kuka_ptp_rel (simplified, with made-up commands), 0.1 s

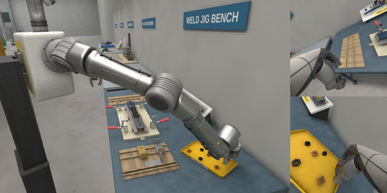R joints 43 67 -102 49 21 20 80, 613 -646 26, 0 0 -100, 99 13 0, 4, tips 17 37 122, 18 66 123, 7 47 70, -11 45 62. L joints -9 81 -20 122 35 -45 57, 493 500 187, 0 0 -100, -100 -8 0, 50, tips 13 -18 134, 26 -83 136, 7 -84 136, -11 -44 71. Torso joints 916. Base. Camera -136 -964 649, 58 73 -36, 77 -63 -3

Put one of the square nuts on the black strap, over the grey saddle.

R: PTP_REL {A1 0.04, A2 0.24, A3 0.15, A4 0.61, A5 -0.21, A6 -0.26, A7 -0.15}
R: GRIP(0.0)
L: GRIP(49.5)
